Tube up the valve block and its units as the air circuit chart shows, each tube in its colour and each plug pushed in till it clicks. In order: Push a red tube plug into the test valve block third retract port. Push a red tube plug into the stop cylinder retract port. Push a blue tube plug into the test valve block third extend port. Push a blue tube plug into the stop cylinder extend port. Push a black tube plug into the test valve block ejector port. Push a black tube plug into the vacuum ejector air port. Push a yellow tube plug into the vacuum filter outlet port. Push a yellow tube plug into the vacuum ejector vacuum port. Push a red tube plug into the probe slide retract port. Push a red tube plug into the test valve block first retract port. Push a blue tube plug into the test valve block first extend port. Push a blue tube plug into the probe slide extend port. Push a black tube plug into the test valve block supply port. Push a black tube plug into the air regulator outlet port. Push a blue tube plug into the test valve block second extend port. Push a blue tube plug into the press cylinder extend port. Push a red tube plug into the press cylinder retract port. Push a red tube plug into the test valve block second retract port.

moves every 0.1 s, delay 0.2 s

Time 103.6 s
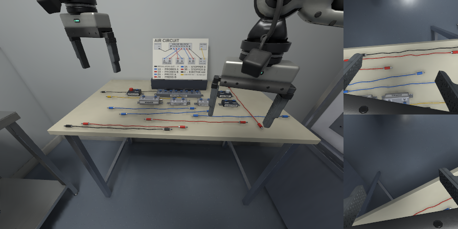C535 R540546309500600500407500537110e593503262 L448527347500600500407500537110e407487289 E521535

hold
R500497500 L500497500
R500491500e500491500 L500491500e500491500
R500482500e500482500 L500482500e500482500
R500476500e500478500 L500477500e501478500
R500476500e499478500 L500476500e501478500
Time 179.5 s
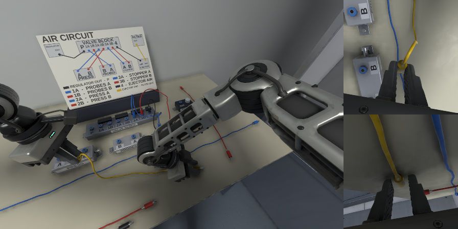C545 R524617296570571506492500600024e543536304 L431589293517599500504500400012e370529243 E500545

hold
hold
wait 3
R496489500500500503500 L511493510500493497500
R491478500500500507500 L522485521501486494500
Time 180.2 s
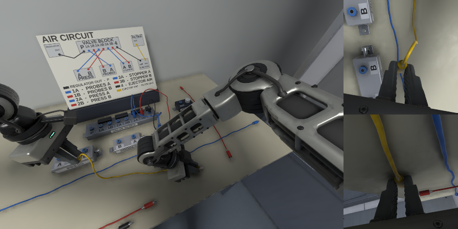C545 R524617296570571506492500600012e543536304 L431590293517599500504500400012e370529243 E500545

R491471503499502512500 L531480531502481492500
R492469507498505517500 L538478536503477490500
R499475515499509522500 L539482537504475489500
R506482522500512526500 L537488535505476490500
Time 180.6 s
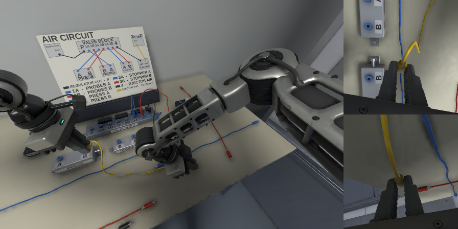C545 R520607297559580504494500600012e553527305 L442583303525596507526500404012e374521255 E500545

R508486526501513527500 L535492534506478491500
R509487527502514527500 L534493533507478491500
R510487528504514527500 L533494533507478492500
R510487530506514527500 L534494534507478493500
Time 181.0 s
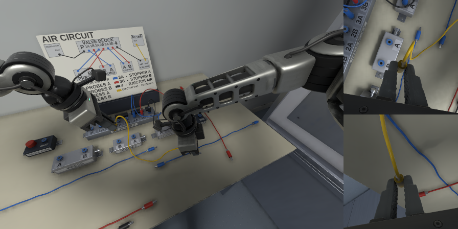C545 R522599305529596498509499600012e574522302 L457578316533592522555500416012e379517265 E500545

R512487533507514527500 L536493537508478494500
R513488537508514527500 L538493539509479494500
R515489540509513525500e539510468 L541493542509480495500
R518491542510513523500 L543494544509480496500e551496539
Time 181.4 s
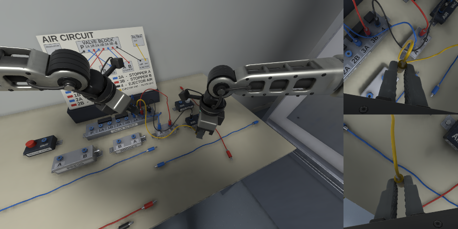C545 R528593321483598507534500594012e604527286 L474575333531584544582500443012e394512285 E500545

R519493543511512521500 L544494544508481497500e558499536
R520496542510511518500 L544495544508484497500e559503530
R519497541510510516500 L542497543507486498500
R517499538509508513500 L537500540507487499500
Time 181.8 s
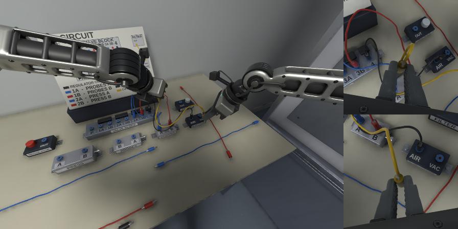C545 R536589339454585527551500586012e614532276 L494573352520577561595500468012e419512300 E500545

R511502529507506510500 L528508534505490499500
R504505520505504506500 L518516529504494500500
R497508513503502503500 L508524525
R493510509 L503530522501499500500
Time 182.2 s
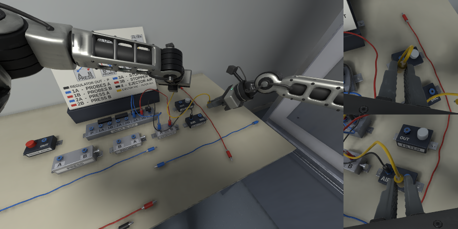C545 R542589354444571542560500580012e615537274 L509575368511571569599499485012e439518306 E500545

R492510507 L501532521
R493510505 L501531519e514520501
R494509504 L500527516e514517501
R495507503 L499521512
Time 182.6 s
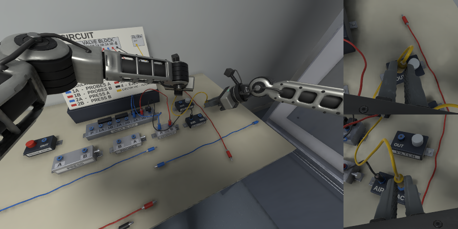C545 R540593358443570544561500579012e613539277 L512586376510571570599499487012e445526307 E500545

L499511507
hold
hold
R500500500
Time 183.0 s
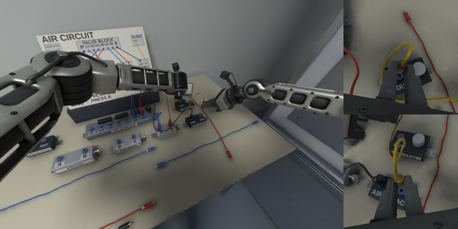C545 R538596359443570544561500579012e611540279 L512595381510570570599500487012e449532306 E500545

hold
hold
R498505498 L502504500
R497509496500501500500 L504508500
R497512496 L505511499
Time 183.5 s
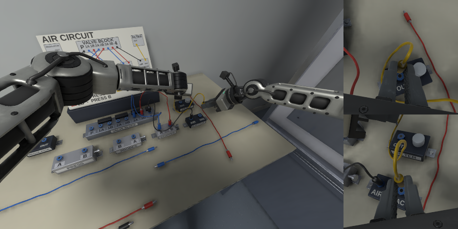C545 R538597359443570544561500579012e611540279 L512595382510570570599500487012e450532307 E500545

R498512498 L504511500
R499512499 L502512500
R500511500 L500511500
R500510500 L500509500
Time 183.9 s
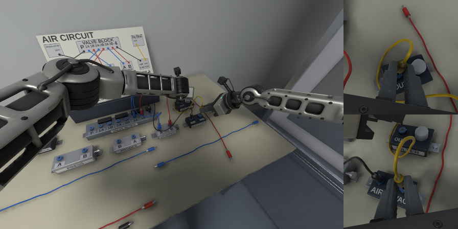C545 R537602358444570544562500579012e610542279 L514601381510570570599500487012e452536306 E500545

R500508500 L500508499
R500508500 L500508500
R500508500 L500510500
R500510499499500499500 L500512500499500501500
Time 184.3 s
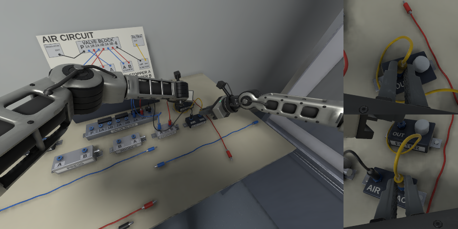C545 R537605358444569545562499579012e610544280 L514604382510570571599500486012e453538306 E500545

R501513499498500498500 L500513499498500501500
R501513499497500498500 L499515498497500500500
R502515499 L499517498496500500500
R502515498497499498500
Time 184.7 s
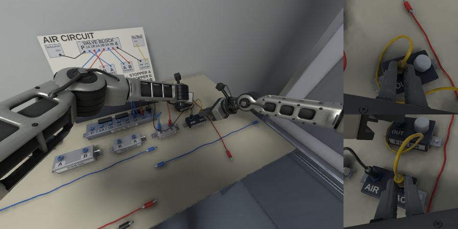C545 R537607358444570545562499578012e609545280 L514606382509570571599500487012e454540306 E500545

hold
hold
R501505499498500499500 L499507499498500501500
R500501499500500500512 L500502500500500500512
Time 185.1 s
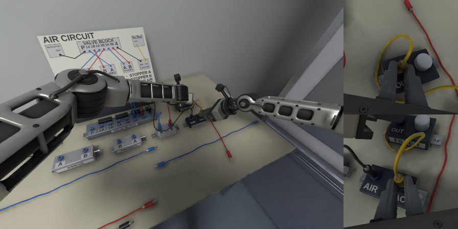C545 R537608358444570545562499579012e609546280 L514606382510570571599500487012e454540306 E500545

R500500499 L500501500
hold
hold
R501498499 L499497498
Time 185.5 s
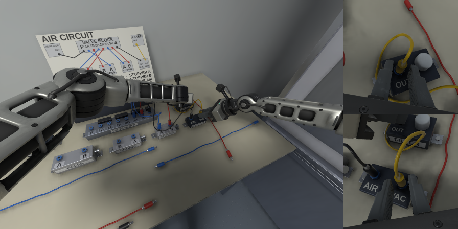C545 R537608357444569545562499579024e610546279 L514606381510569571599500487024e453540306 E500545

R507488495 L498487491
R514476490e515484487 L498474483e485476502
R519468485500501499500 L498462474
R519469483499501499500 L497454469498500501500
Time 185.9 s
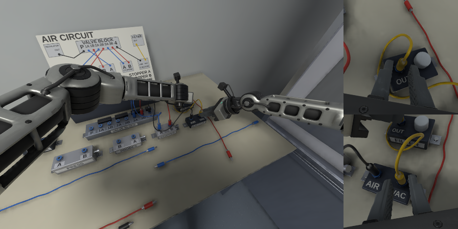C545 R539604356444570545562499579024e611544278 L513602378510570571599500486024e451538306 E500545

R513480487497502498500 L496449469496500501500
R507492491496503496500 L495448469494500501500e483462495
R505500491496504495500 L490449468493500501500e480462492
R505501490495505495500 L483452466493502501500e473466489
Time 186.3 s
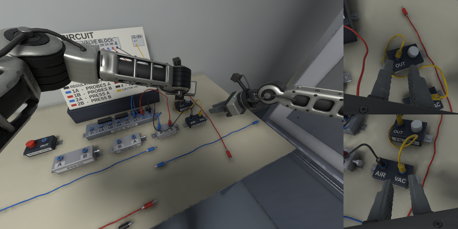C545 R545593350447572544564499577024e618537270 L512582365509572569599500486024e442523306 E500545

R506501488494505493500 L471462465493504501500e462474486
R506502486493506492500 L459474465493506501500e450481481
R506503484491508491500 L451484466493508502500
R507504483489510489500 L448491467493510502500
